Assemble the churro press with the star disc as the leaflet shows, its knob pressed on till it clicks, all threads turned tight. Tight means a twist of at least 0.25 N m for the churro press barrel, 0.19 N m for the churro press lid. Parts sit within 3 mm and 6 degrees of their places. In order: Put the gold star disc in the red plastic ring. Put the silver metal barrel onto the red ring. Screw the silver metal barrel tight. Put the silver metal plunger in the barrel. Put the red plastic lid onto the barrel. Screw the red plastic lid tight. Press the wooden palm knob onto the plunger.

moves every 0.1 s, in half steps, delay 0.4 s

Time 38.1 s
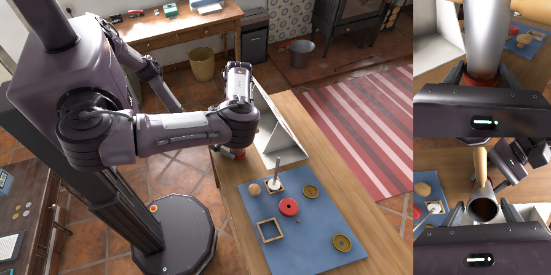C551 R509694414501600500475500597075e504604345 L511727413580524444443500418070e420645473

hold
R498498498500452500500
R498498498500404500500
R498498498500390500500
R500498498500390500500e504472508
R500498498500390500500
R500498498500388500500e503468512
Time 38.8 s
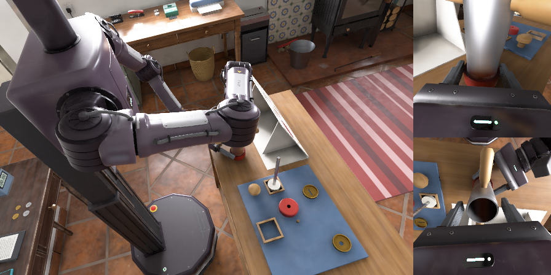C551 R509694415501600500451500587075e505603345 L511727413580524444443500418070e420645473

R498500498500388500500 Le506500498
R498498498500388500500
R500498498500388500500
R498500496500390500500
R498498498500390500500e497464522
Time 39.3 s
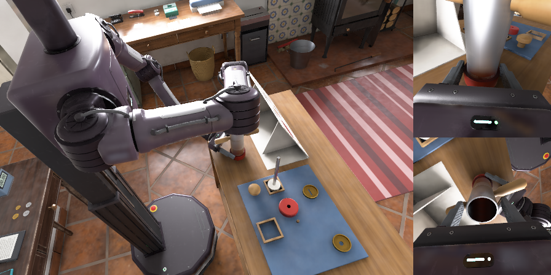C551 R510694415501600500400501499075e506596347 L511727413580524444443500418070e420645473

R498498498500388500500
R500498498500390500500
R498498498500390500500
R500498498500388500500
R500498498500388500500e496490510
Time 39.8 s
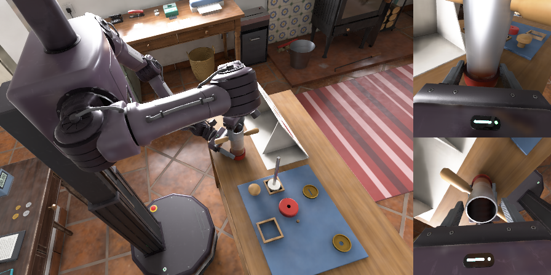C551 R510694415500600500453500412075e505586351 L511727413580524444443500418070e421645473

R500498496500390500500e498502504
R500498498500390500500e500498502
R498498498500388500500e500500502
R498500498500388500500e502506498
R498500498500390500500e500508500
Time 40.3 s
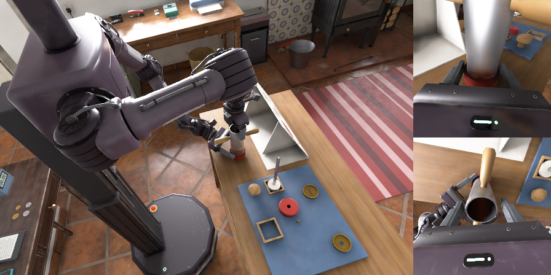C551 R510694415500600500555500416075e503579355 L511727413580524444443500418070e421645473

R500498498500398500460e498500504
R500498498500436500460
R500498498500478500460
hold
hold
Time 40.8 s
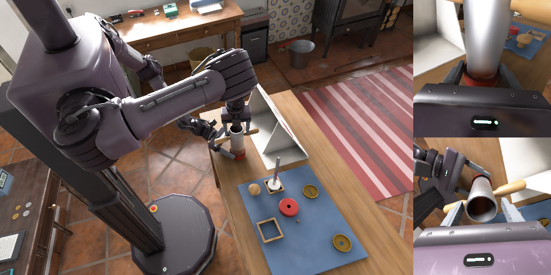C551 R510694415501600500600499506075e503579355 L511727413580524444443500418070e421645473

R498498498500500500460
R500498498500500500490
R500498498500500500490
R500498498500508500490
R500500498502546500500
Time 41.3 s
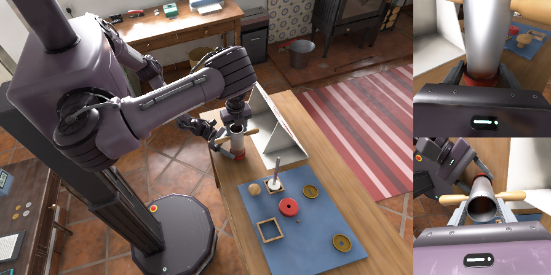C551 R510694415500600500597500525057e503578356 L511727413580524444443500418070e421645473

R500500498502588500500
R500500498500606500500
R500500498500608500500
R500500498502608498500
R500500498502608498500
R502500498500608498500e501530488
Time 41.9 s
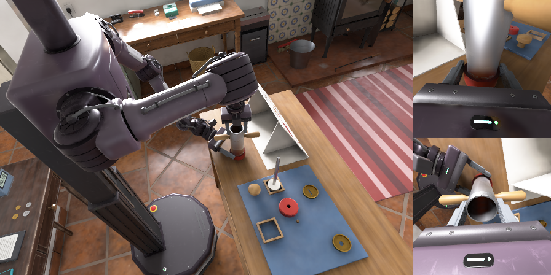C551 R510694415500600500600500491057e504582354 L511727413580524444443500418070e421645473

R502500496500608498500
R502500496500608498500
R502500496500608498500
R502500496500608498500
R502500496500608498500
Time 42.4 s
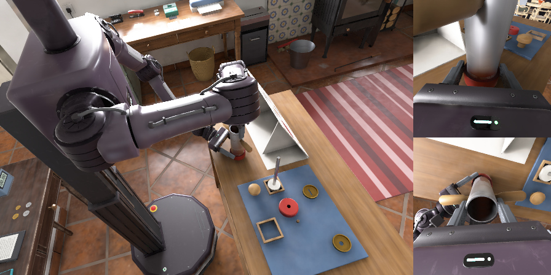C551 R509694415500600500542500409057e506591349 L511727413580524445443500418070e421645473

R502500496500608498500e496518498
R502500496500608498500e498504502
R500500496500608498500e500498504
R500500496500608498500e500500502
R500500494500606500500e500500504
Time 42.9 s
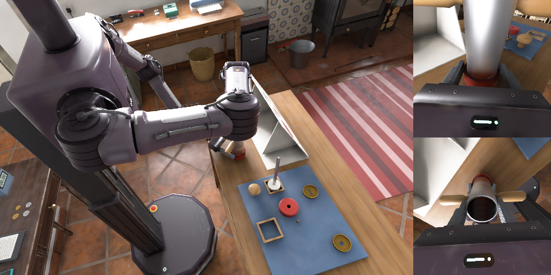C551 R509694415500600500443500418057e505600346 L511727413580524445443500418070e421645473

R500500494500608500500e500502502
R500500494498608498500e498502504
R498500496498608498500e498504504
R498500494498608500500e498504504
R498500494500602500518e498508502
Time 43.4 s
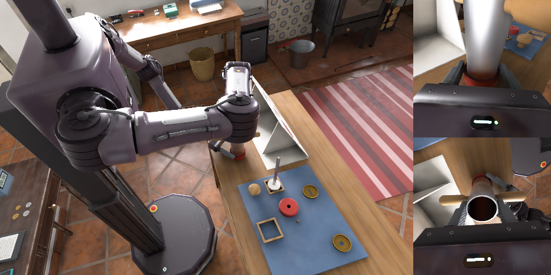C551 R510695415500600500400500508057e505601345 L511727413580524445443500418070e421645473

R498500494500574500500
R498498496498542500500
R498498496498518500500
hold
R498500498500500500500
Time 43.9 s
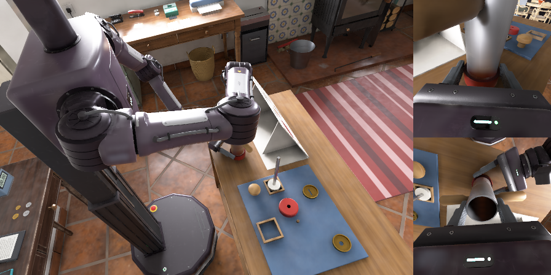C551 R510695415500600501455499589057e505602345 L511727413580524445443500418070e421645473

hold
hold
hold
hold
R498498498
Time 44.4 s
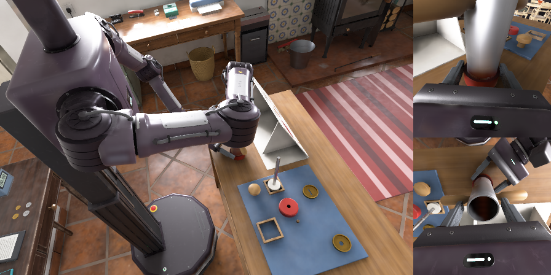C551 R510695414500600500474500597075e505604345 L511727413580524444443500418070e421645473

R498498498500492500500
R498498498500452500500
R498498498500410500500e504476510
R498498498500394500500
R498498498500390500500
R498498498500388500500e501470512
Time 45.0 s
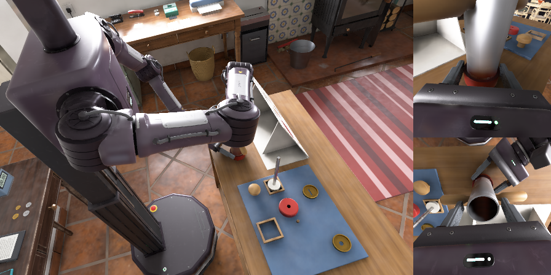C551 R510695414500600500467500594075e504603345 L511727413580524444443500418070e421645473

R498498498500388500500
R498498498500388500500e499466516
R498500498500390500500
R500498498500390500500
R498498498500388500500e495462518
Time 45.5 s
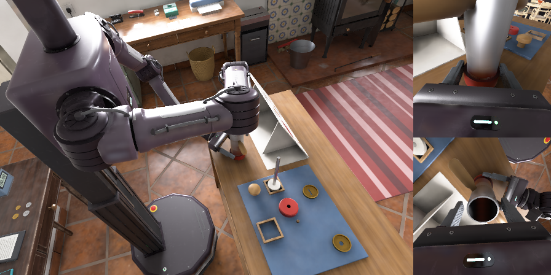C551 R510695415500600500402500520075e505596347 L511727413580524444443500418070e421645473

R498498498500390500500
R498498498500390500500
R500498498500388500500
R500498498500390502500
R498498498500390502500e498492506
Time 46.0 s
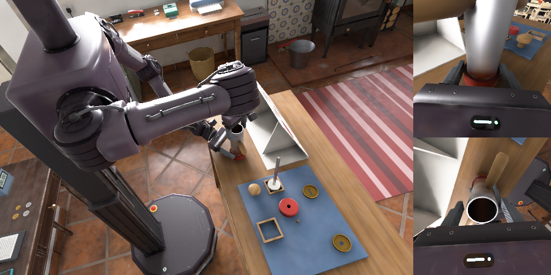C551 R510695415501600500435500424075e505587351 L511727413580524444443500418070e421645473

R498500498500388500500e500500502
R498500496500388500500e500498502
R498498498500390500500e502502498
R498498498500390500500e500508500
R498500498500388500500e502504498
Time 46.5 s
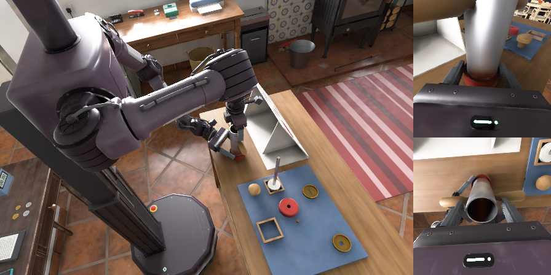C551 R510695415500600500536500407075e503580355 L511727413580524444443500418070e421645473

R500500498500388500500e500498502
R498500498500396500460e500496502
R498498498500436500460
R500498498500478500460
R500498498
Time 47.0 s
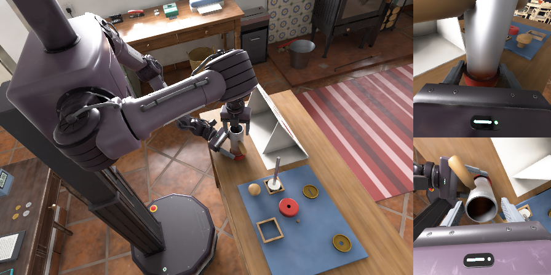C551 R510695415501600500599499486075e503580355 L511727413580524444443500418070e421645473

hold
R498498496500502500460
R500498496500502500490
R500498498500500500490
R500498498500508500490
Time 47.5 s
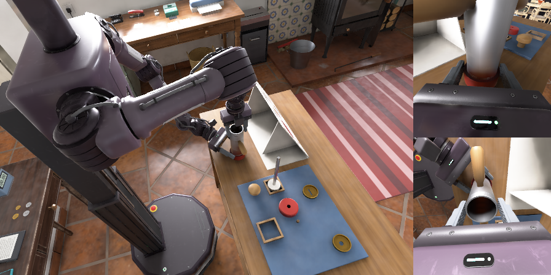C551 R510695415501600500597500525057e503579356 L511727413580524444443500418070e421645473

R500498498500546500500
R500498498500588500500
R500498498502604500500
R500498496502606500500
R500498498500608500500
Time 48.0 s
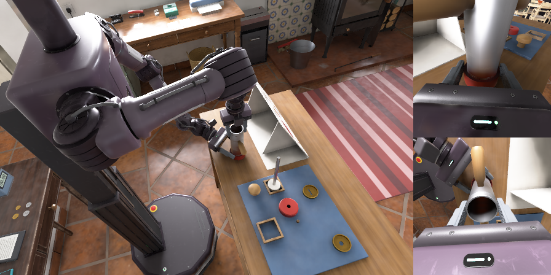C551 R510695415500600500598500518057e503579356 L511727414580524444443500418070e421645473

R500498498500608498500
R500498498500606498500
R500498498502606498500
R500498496500608498500e498528490
R500498498500608498500
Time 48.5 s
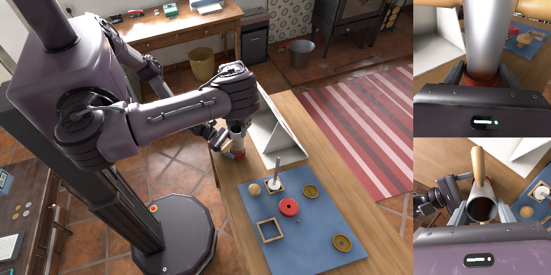C551 R510695415500600500568500426057e505588351 L511727413580524444443500418070e421645473

R500498496500608498500
R500498496500606498500
R500498496500606498500e498518498
R500498496500608500500e500504502
R500498496500608500500e500498504
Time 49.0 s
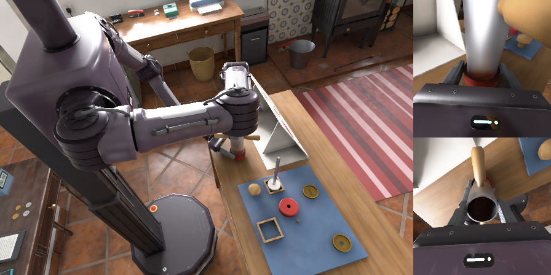C551 R510695415500600500471500404057e505597347 L511727413580524444443500418070e421645472

R500498498500608498500e498502504
R498498496500606498500e500500504
R500498496500606498500e500502504
R500498496500608498500e500498504
R500498496500608498500
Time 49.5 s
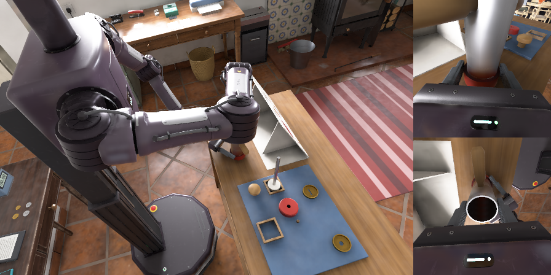C551 R510695415500600500403500477057e505602345 L511727413580524445443500418070e421645473

R498498496500606498500e496516502
R498498496500602498517e498508502
R498498496500576500500
R498498498498544500500
R498498498498518498500
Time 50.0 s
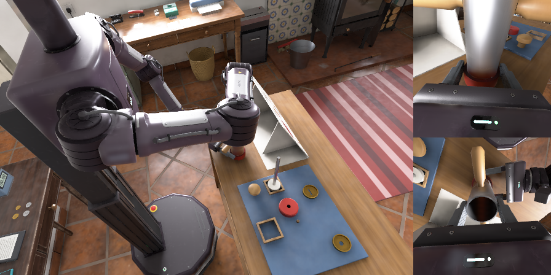C551 R510695415500600500431500572057e505603345 L511727413580524445443500418070e421645473

hold
hold
hold
hold
hold
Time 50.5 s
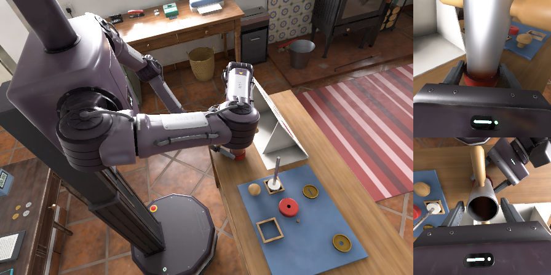C551 R510695415501600500474500597074e504605345 L511727413580524444443500418070e421645473

hold
R498500498500452500500
R498500498500402502500
R500498498500384500500e506468510
R500498498500384500500
R498498498500384500500
R498498498500384500500e502468510
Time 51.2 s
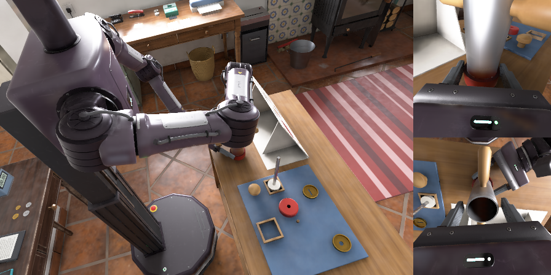C551 R510696415500600500450501587074e504604345 L511727413580524444443500418070e421645473

R498498498500384500500
R498498498500384500500
R498498496500382500500e499464518
R498498498500384500500
R500498498500384500500
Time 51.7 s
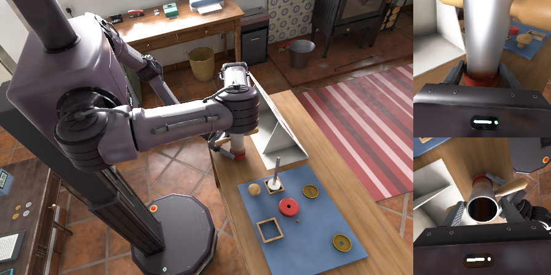C551 R510695415501600500400501493074e505596348 L511727413580524444443500418070e421645473

R498498498500384500500e495462522
R498498498500384500500
R500498498500384500500
R500498498500384500500e493480514
R498498496500384500500e496494508
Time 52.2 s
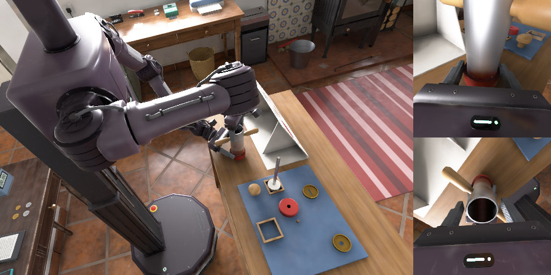C551 R510695415501600500462500407074e505586352 L511727413580524444443500418070e421645473

R498498496500384500500e498502504
R500498498500384500500e502504498
R500498498500384500500e500502502
R498500498500384500500e498502504
R498500498500384500500e500508500
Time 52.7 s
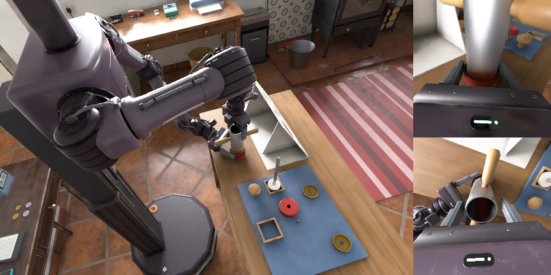C551 R510695415500600500567500426074e503579356 L511727414580524444443500418070e421645473

R498498498500392500478e500506500
R500498496500434500500
R498500496500478500500
hold
hold
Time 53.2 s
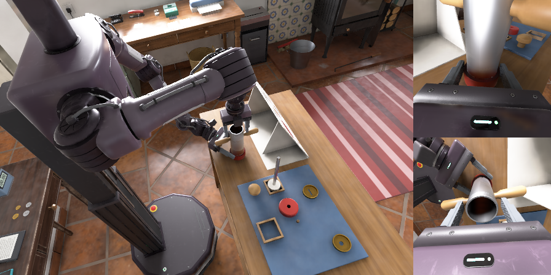C551 R510695415501600500596499526074e503579356 L511727414580524444443500418070e421645473

R500498498500500500500
R500498500500508500500
R500498500500546500495
R500498498500588500500
R500498498502606500500
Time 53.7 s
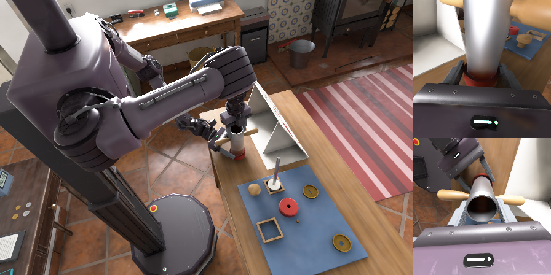C551 R510695415501600500590499544056e503579356 L511727414580524444443500418070e421645473

R500498498502608500500
R500498498502608500500
R500498500500608500500
R500498500500608500500
R500498498500608498500
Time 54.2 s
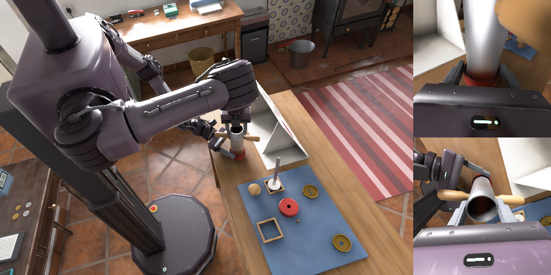C551 R510695415500600500598500480056e504584353 L511727414580524445443500418070e421645473

R502498498502608498500
R502498498502608498500e498528490
R502498498500608500500
R500498498500608500500
R500498496500608498500
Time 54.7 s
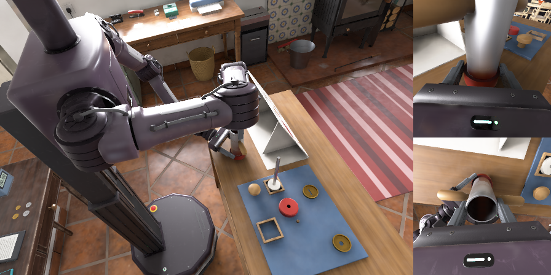C551 R509696415500600500533500405056e505594349 L511727414580524445443500418070e421645473

R500498496500606498500e498508498
R500498496502608500500
R500498496500608500500e500500500
R500498496500608500500e500498504
R500498496500606498500e500496502
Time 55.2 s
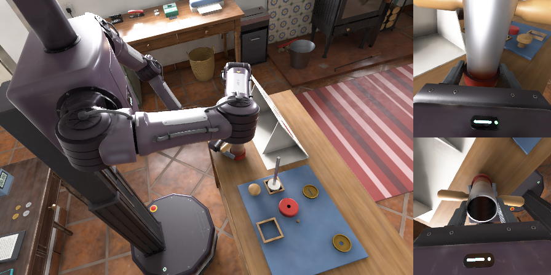C551 R509696415500600500435500424056e505602346 L511727414580524445443500418070e421645473

R500498496500606498500e500496502
R500498496500608500500e500500502
R498498496500608498500e500498504
R498500496500606498500e500500502
R500500498500580500500
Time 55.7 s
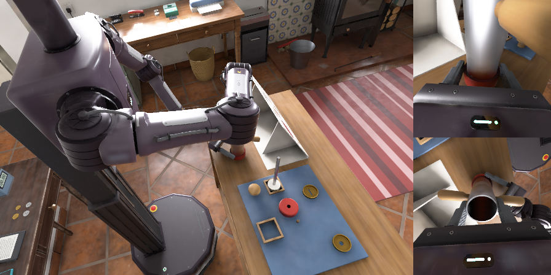C551 R510696415500600500402500518056e505603346 L511727414580524445443501418070e421645473

R500500498500550500500
R500500496500526500500
hold
hold
R500500496500502498521
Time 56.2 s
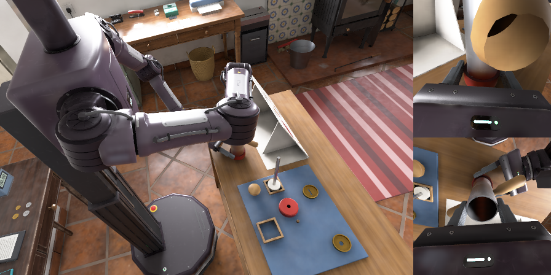C551 R510696415500600500448500586057e505603346 L511727413579524443441500419070e421645473

hold
hold
R498500498
hold
hold
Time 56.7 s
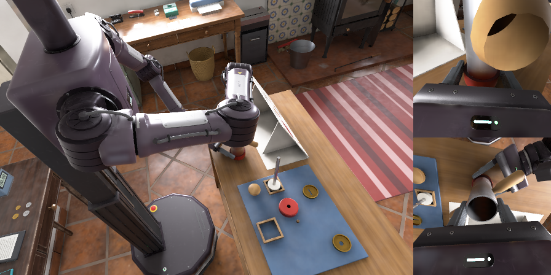C551 R510696415500600500454500589057e504604345 L511727413579524444442500419070e421645473

R498496498
R498480498
R500462498500498502500e506474500
R500446490498486504500e512444503
R505438480496468506462e514422505
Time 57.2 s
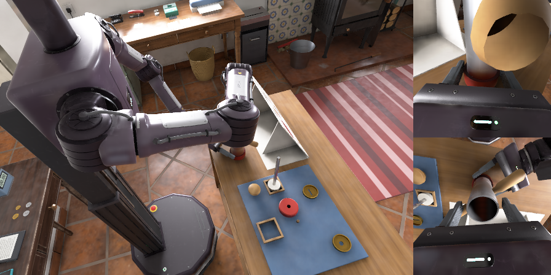C551 R510696415501600500455500589078e504604345 L511727413580524444443500418070e421645473

R510450466492442510500e507406512
R516468455487422513500e495402526
R520478447483414513500e486422535
R523484445479412511500e484450535
R524484447480412507500e482462535
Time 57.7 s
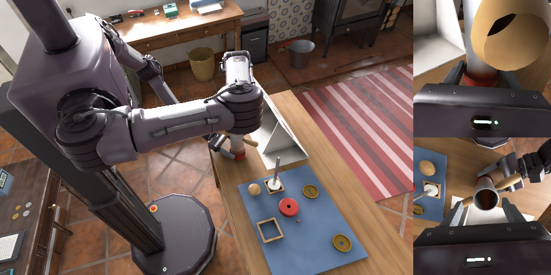C551 R511684412497600497439500579078e507593345 L511727413580524444443500418070e421645473

R526484447480412503500
R524484447478412499500
R526484447478412495500
R528486447480412493500
R528488447480410489500
